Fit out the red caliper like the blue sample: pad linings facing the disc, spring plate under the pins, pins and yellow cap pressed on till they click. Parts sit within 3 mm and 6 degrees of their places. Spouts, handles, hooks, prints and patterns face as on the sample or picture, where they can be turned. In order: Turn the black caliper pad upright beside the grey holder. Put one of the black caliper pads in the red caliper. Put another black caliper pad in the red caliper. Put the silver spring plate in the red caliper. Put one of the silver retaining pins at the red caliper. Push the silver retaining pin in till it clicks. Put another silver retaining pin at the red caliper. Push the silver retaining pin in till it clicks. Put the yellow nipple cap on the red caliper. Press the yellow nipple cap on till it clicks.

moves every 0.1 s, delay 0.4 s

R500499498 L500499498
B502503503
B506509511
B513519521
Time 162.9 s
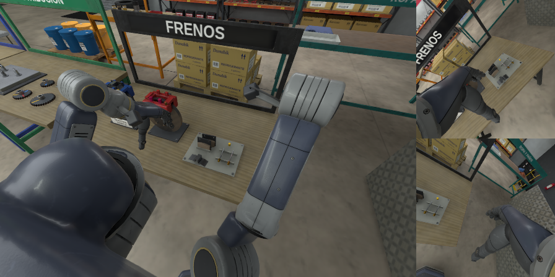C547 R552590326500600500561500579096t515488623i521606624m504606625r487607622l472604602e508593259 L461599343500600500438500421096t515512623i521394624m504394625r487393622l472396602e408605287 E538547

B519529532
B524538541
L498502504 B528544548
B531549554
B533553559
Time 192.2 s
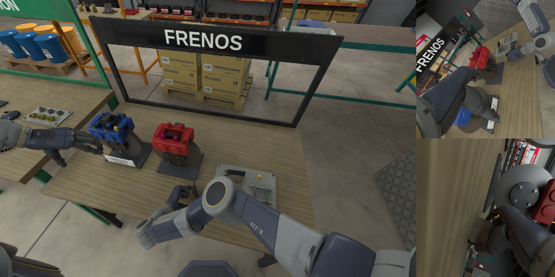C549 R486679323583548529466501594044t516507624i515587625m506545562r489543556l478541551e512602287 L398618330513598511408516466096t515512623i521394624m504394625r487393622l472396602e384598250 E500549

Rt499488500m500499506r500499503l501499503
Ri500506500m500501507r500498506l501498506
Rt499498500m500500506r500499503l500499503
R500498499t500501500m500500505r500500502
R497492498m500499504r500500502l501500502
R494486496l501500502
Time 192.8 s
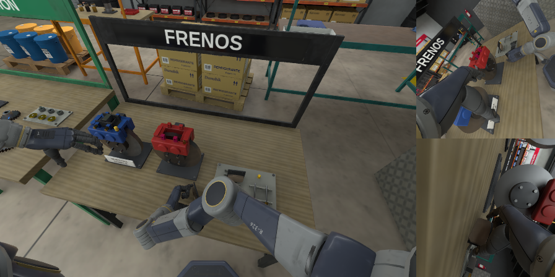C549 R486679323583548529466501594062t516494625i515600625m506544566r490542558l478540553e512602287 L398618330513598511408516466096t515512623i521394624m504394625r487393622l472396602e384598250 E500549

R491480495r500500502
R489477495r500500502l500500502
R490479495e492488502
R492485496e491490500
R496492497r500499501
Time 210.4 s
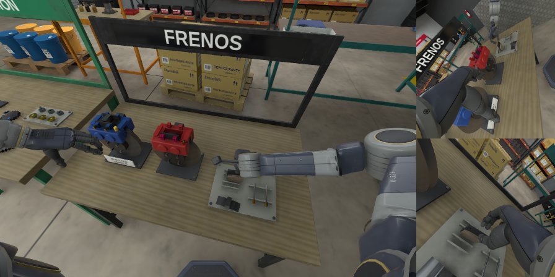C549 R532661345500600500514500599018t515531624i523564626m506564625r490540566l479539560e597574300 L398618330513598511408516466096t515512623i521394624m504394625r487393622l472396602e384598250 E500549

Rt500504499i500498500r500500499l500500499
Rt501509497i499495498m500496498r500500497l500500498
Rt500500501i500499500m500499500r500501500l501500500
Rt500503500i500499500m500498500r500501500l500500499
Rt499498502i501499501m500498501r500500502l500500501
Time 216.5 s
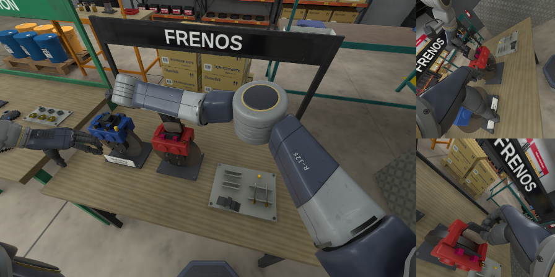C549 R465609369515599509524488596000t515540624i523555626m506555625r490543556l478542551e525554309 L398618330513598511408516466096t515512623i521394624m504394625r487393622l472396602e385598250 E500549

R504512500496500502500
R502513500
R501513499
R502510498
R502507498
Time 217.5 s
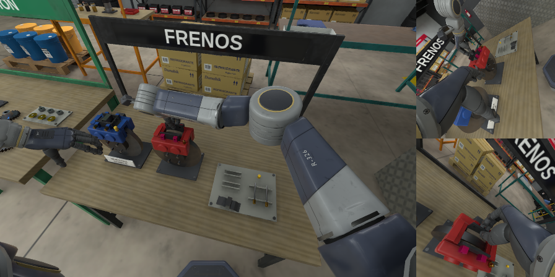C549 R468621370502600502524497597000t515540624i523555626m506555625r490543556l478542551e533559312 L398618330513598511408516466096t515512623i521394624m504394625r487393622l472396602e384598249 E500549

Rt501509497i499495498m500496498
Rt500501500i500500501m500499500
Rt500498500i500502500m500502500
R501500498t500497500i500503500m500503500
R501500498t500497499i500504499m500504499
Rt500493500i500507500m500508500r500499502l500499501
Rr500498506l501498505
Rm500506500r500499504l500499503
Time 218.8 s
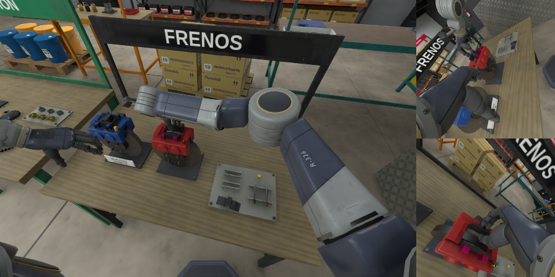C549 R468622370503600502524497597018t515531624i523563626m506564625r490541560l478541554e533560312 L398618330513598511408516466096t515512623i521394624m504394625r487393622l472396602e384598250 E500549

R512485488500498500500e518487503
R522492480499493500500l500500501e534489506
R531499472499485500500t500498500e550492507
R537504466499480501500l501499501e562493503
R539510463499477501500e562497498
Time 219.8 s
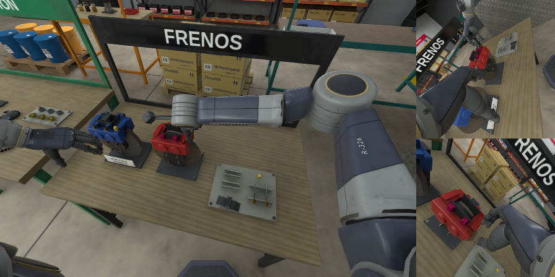C549 R486618352501600502491498600031t515523625i524570626m506570625r490540566l479539560e562552314 L398618330513598511408516466096t515512623i521394624m504394625r487393622l472396602e384598250 E500549

R533530468499476500500
R532533469499476500500
R529536471499476500500
R527539473499476501500e520500483
R525542476499476501500
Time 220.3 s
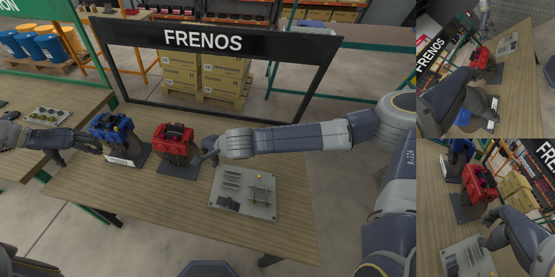C549 R505633334501600501448499586031t515523625i524570626m506570625r490540566l479539560e591556305 L398618330513598511408516466096t515512623i521394624m504394625r487393622l472396602e384598250 E500549

R521544481499477500500
R515546485500478500500
R510542489500483501500
R506533494500491501500
R502521497500496500500
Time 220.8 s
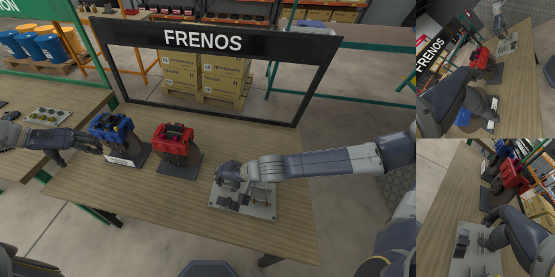C549 R519654320500600500416500554031t515523625i524570626m506570625r490540566l479539560e605558294 L398618330513598511408516466096t515512623i521394624m504394625r487393622l472396602e384598250 E500549

R501509498
hold
hold
hold
hold
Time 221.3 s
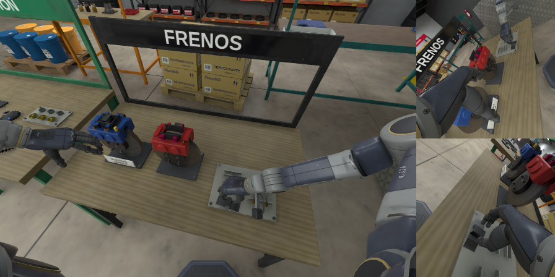C549 R523672316500600500406500535031t515523625i524570626m506570625r490540566l479539560e600563298 L398618330513598511408516466096t515512623i521394624m504394625r487393622l472396602e384598250 E500549

R500499500
hold
R500499499
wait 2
R500506499
R499512499
R499514499500501500500
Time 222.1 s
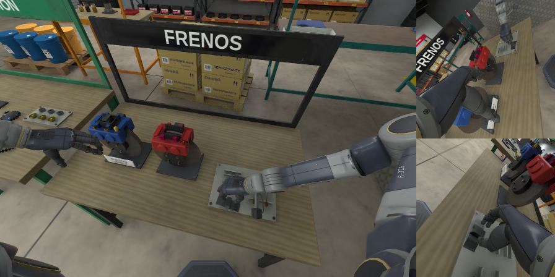C549 R523671317500600500406500535031t515523625i524570626m506570625r490540566l479539560e600564299 L398618330513598511408516466096t515512623i521394624m504394625r487393622l472396602e384598250 E500549

R500513499t500501500i500498500
R500510499500500500500t501506499i500496499m500498499r500501499
R501506499t500502500i500498500m500498500r500501500
hold
hold
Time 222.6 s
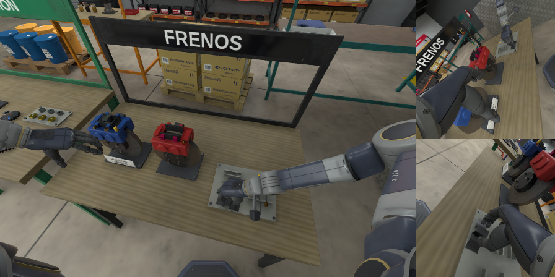C549 R522676317500600500407500536031t515524625i524570626m506570625r490540566l479539560e600568299 L398618330513598511408516466096t515512623i521394624m504394625r487393622l472396602e384598250 E500549

R500500499t500504500i500495500m500496500
Rt500505500i500494500m500495500
Rt500505500i500494500m500495500
Rt500504500i500494500m500495500
Rt500505500m500495500
Rt500500499i500499500m500497500
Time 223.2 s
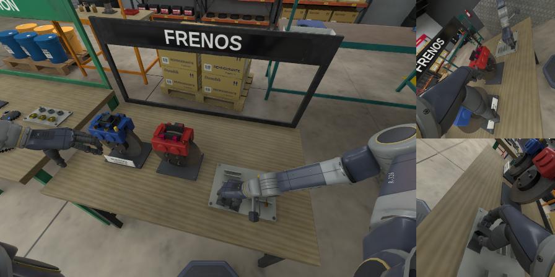C549 R522679316500600500407500536025t515527625i524567626m506567625r490541566l479539560e599571298 L398618330513598511408516466096t515512623i521394624m504394625r487393622l472396602e384598250 E500549

Rt501507498i499496499m500498499r500500499
Rt501513496i499494497m500496497r500500497l500500498
Rt502517495i498492497m500495497
Rm500494497r500500497l501500497
Rr500500497
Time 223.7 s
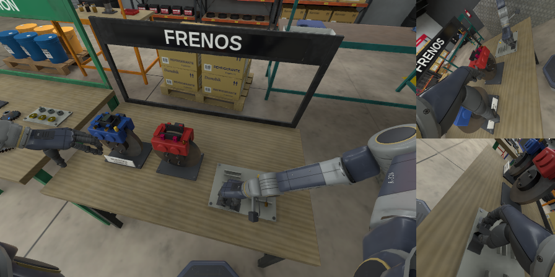C549 R522679317500600500407500536016t515530625i524561626m506561626r490541566l479539560e599571299 L398618330513598511408516466096t515512623i521394624m504394625r487393622l472396602e384598250 E500549

Rl501501497
Rr500500497e502503498
hold
Rr499500497l500500498e504505496
Re506506494
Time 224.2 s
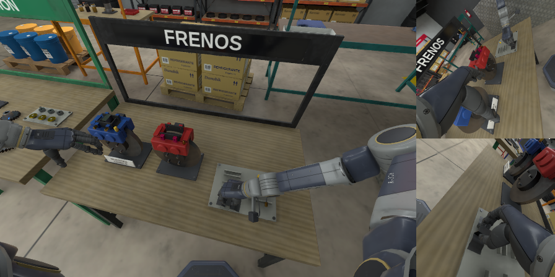C549 R522679317500600500407500536014t515532624i524560626m506561625r490540562l479539557e599571298 L398618330513598511408516466096t515512623i521394624m504394625r487393622l472396602e384598250 E500549

Re507509492
Rr500501498l500501498e509512489
Re511518484
Re512524479
Re512528475
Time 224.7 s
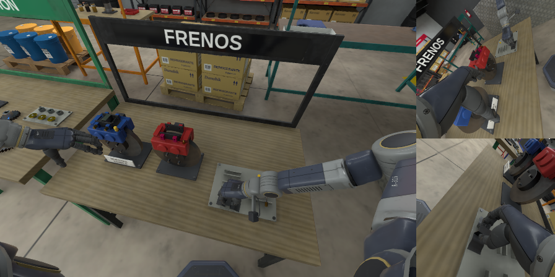C549 R522679317500600500407500536014t515532624i524561626m506561625r490540558l479540553e602574296 L398618330513598511408516466096t515512623i521394624m504394625r487393622l472396602e384598250 E500549

Rr500502499l500501499e510531472
Re507533469
Re503535467
Re498536467
Re493536467
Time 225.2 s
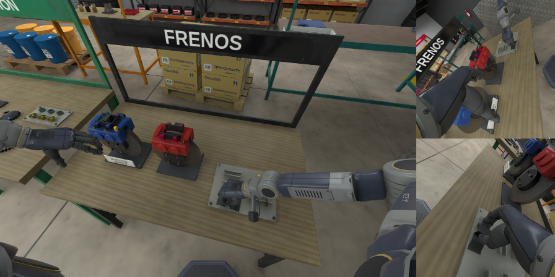C549 R522679317500600500407500536014t515532624i524560626m506561625r490541556l479541551e608585286 L398618330513598511408516466096t515512623i521394624m504394625r487393622l472396602e384598250 E500549

Re489535467
Re485534468
Re480533469
R500498499e482524477
R500496499e491510490
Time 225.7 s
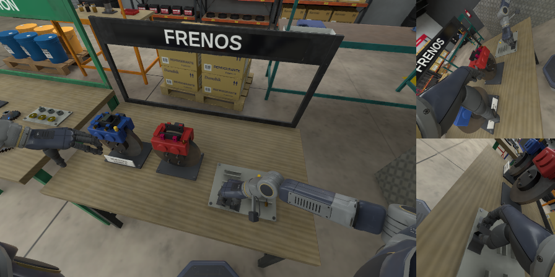C549 R522679317500600500407500536014t515532624i524561626m506561625r490543556l478542551e608604268 L398618330513598511408516466096t515512623i521394624m504394625r487393622l472396602e384598250 E500549

R501490500
R501480500
R499468500
R497456502502499500500
R493449504503498500500
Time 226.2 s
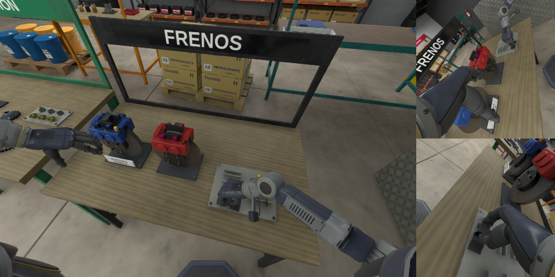C549 R522678317500600500407500536014t515532624i524561626m506561625r490543556l478542551e601618255 L398618330513598511408516466096t515512623i521394624m504394625r487393622l472396602e384598250 E500549

R490447507503498499500
R486448510503498499500
R482450513503498500500e496481541
R480453516503498500500e493477545
R477455519503498499500
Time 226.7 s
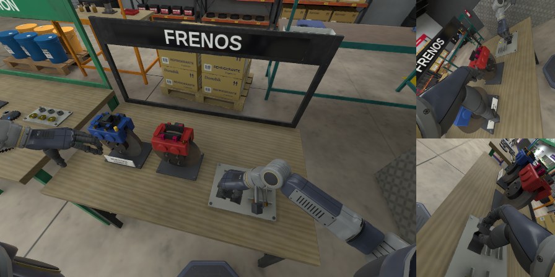C549 R520659318500600502406499535014t515532624i524561626m506561625r490543556l478542551e603614259 L398618330513598511408516466096t515512623i521394624m504394625r487393622l472396602e384598250 E500549

R474457521503498499500
R471460522503498500500
R469463524503498500500
R468466526504498499500e471470537
R466469528504498499500e467469534
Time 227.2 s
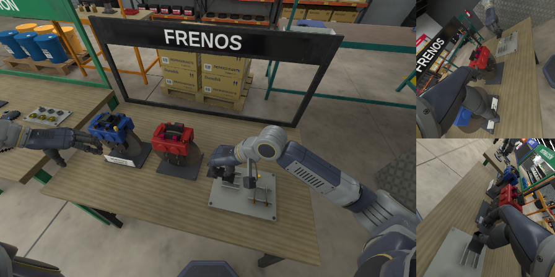C549 R510632327502600508405499531014t515532624i524561626m506561625r490543556l478542551e600603281 L398618330513598511408516466096t515512623i521394624m504394625r487393622l472396602e384598250 E500549

R464473530504498500500e464473529
R462479530503498500500e461477524
R461484532504498500500
R461492532504498500500
R463503530503498499500
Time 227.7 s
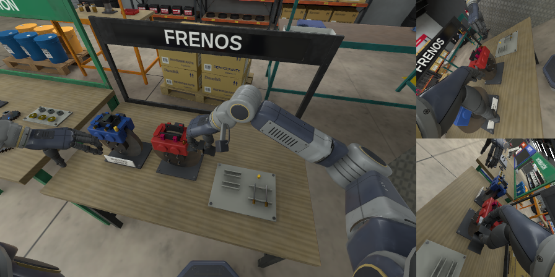C549 R493613341504599514404500527014t515532624i524561626m506561625r490543556l478542551e585588302 L398618330513598511407516466096t515512623i521394624m504394625r487393622l472396602e384598250 E500549

R470510525503499499500
R482514516
R493512508
R500507502
hold
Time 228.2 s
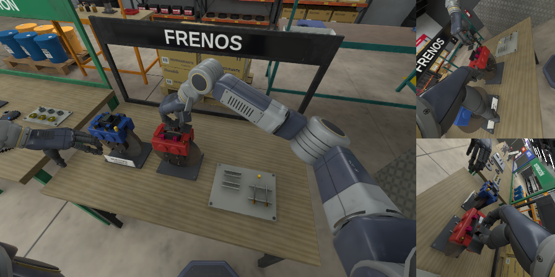C549 R471607358504598518403500523014t515532624i524561626m506561625r490543556l478542551e562578312 L398618330513598511408516466096t515512623i521394624m504394625r487393622l472396602e384598250 E500549

hold
hold
hold
hold
hold
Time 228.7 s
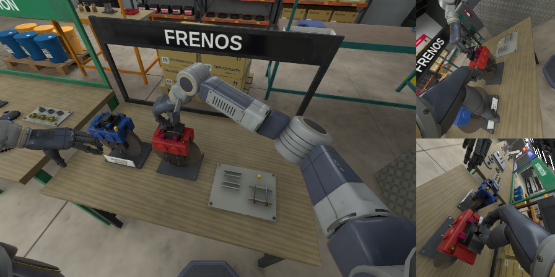C549 R466612363504598520403500523014t515532624i524561626m506561625r490543556l478542551e556578313 L398618330513598511408516466096t515512623i521394624m504394625r487393622l472396602e384598250 E500549

R502499498
hold
hold
hold
R501504498500501501500
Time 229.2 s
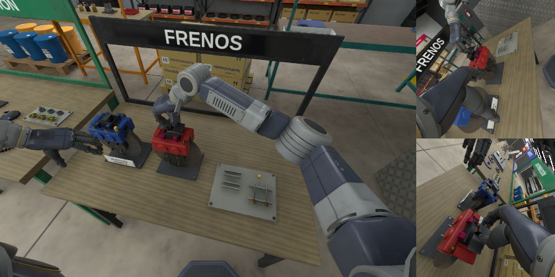C549 R466612363504598520403500523014t515532624i524561626m506561625r490543556l478542551e556579313 L398618330513598511408516466096t515512623i521394624m504394625r487393622l472396602e384598250 E500549

R500508498500502501500
R501508498
R501505497e501500500
R501502497499500501500
R500501496498500501500
R501503498495500501500
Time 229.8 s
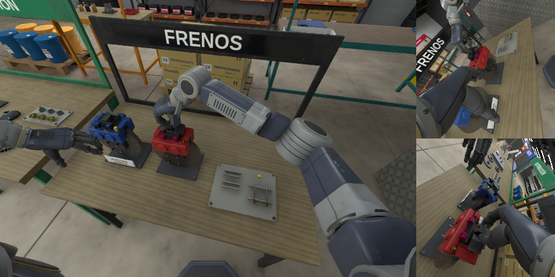C549 R466614363504598520403499525014t515532624i524561626m506561625r490543556l478542551e556580312 L398618330513598511408516466096t515512623i521394624m504394625r487393622l472396602e384598250 E500549

R501505501492500502500
R502508502489500503500
R502509503488500503500
R502507502492500502500
R501505501496500501500
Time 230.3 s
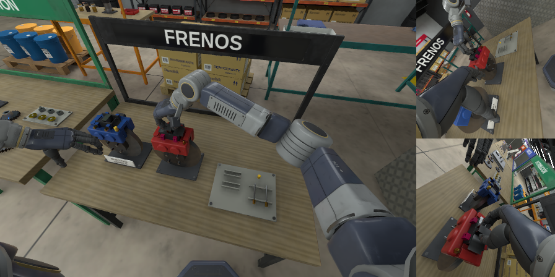C549 R466616362503599516403499525014t515532624i523561626m506561625r490543556l478542551e556580312 L398618330513598511408516466096t515512623i521394624m504394625r487393622l472396602e384598250 E500549

R502503500
R502502499
hold
hold
R501500499t501507498i500496499m499497499
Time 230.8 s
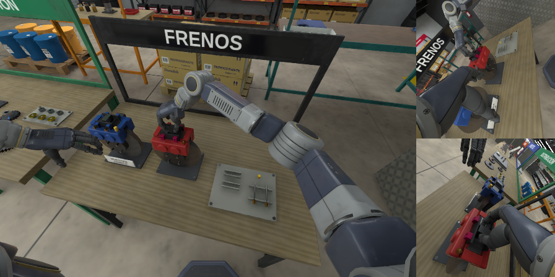C549 R466620363499600500403499525014t515532624i523561626m506561625r490543556l478542551e552582312 L398618330513598511408516466096t515512623i521394624m504394625r487393622l472396602e384598249 E500549

Rt500499500i500499500m500499500
Rt500499500i500502500m500502500
Rt500498500i499503500m500503500
Rt500497500i500504500m500504500
Rt500494500i500507500m500506500r500499502l500499501
Rt500495500r500497503l501498505
Rt500497500r500498506l500499504
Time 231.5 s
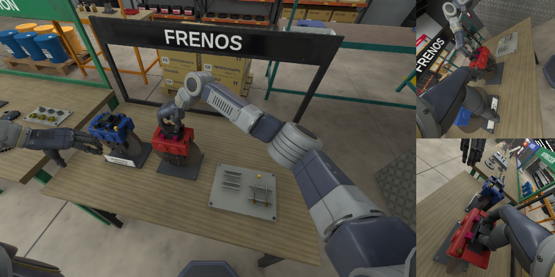C549 R466621364499600500403499525017t515530624i524562626m506562625r490543556l478542551e552582312 L398618330513598511408516466096t515512623i521394624m504394625r487393622l472396602e384598250 E500549

Rr500499504l501498504
Rl500499504
R501495499r500500502l501499504
R501489499
R501485498r500500502
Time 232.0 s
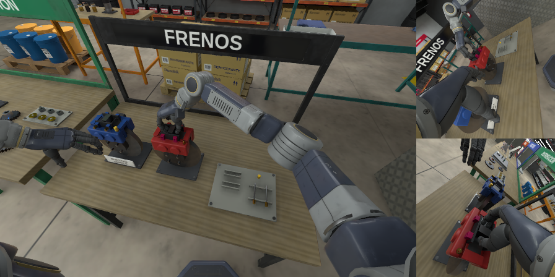C549 R466621364499600500403499525030t515524624i524569626m506569625r490540560l478540555e552582312 L398618330513598511408516466096t515512623i521394624m504394625r487393622l472396602e384598250 E500549

R501485498r500500502l500500501
R502488499r500500502
R501494499r500500502
hold
hold
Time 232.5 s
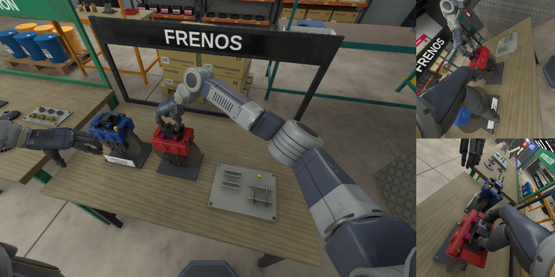C549 R466617363499600500403499525030t515524624i524569626m506569625r490540563l479539559e552581312 L398618330513598511408516466096t515512623i521394624m504394625r487393622l472396602e384598250 E500549

hold
Rt500499500i500502500
Rt500492502i499511502m499493496
Rt500479502i496524502m499479478
Rt501470500i496530499m500477462
Rt500473497i495524496m499485461
Rt500483497m500496474
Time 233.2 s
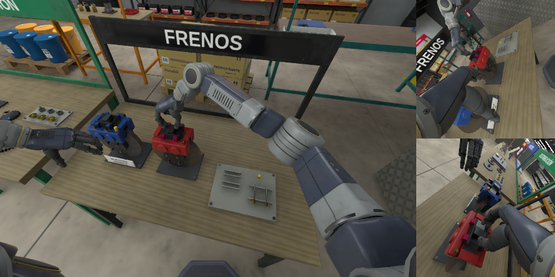C549 R466615364499600500403499525031t515523624i524571626m506569625r490540566l479539559e552579312 L398618330513598511408516466096t515512623i521394624m504394625r487393622l472396602e384598250 E500549

Ri496505498m501499488
Rm501499494
hold
hold
R509494494t500513501i499492501
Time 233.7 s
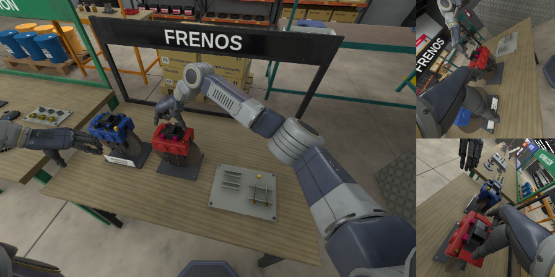C549 R466615364499600500403499525070t515489623i518604624m505545579r490540566l479539559e552579312 L398618330513598511408516466096t515512623i521394624m504394625r487393622l472396602e384598250 E500549

R518490489t500517501i499489501e520500500
R529490484t500515501i500488501e531503498
R537492480t500512500i500492499e536507495
R541496477t500514500i500491499e539511491
R542500476t500513500i500489500e539513487
